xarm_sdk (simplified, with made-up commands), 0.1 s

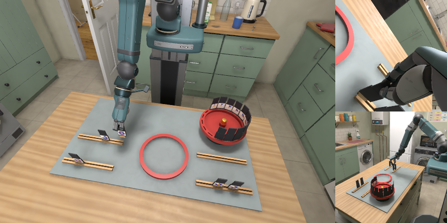R 601 -106 933, 1 -20 -98, 100 5 0, 0, tips 15 38 124, 21 54 126, 4 54 125. Base. Camera 1002 129 1479, -69 -7 -72, -15 99 5
arm.set_servo_cartesian([600.9, -105.9, 932.6, 179.9, 11.3, 93.1])
arm.set_gripper_position(1)
arm.move_thumb(15.3, 38.4, 124.2)
arm.move_index(21.0, 53.6, 125.6)
arm.move_middle(4.0, 53.6, 125.4)
base.move(0.0, 0.0, 0.0)

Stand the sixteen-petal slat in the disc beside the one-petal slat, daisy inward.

arm.set_servo_cartesian([575.7, -61.6, 949.5, 179.4, 11.3, 97.0])
arm.set_gripper_position(0)
arm.move_thumb(16.2, 49.2, 120.3)
arm.move_index(20.9, 49.1, 122.7)
arm.move_middle(4.0, 48.8, 123.3)
base.move(0.2, 0.0, 0.0)
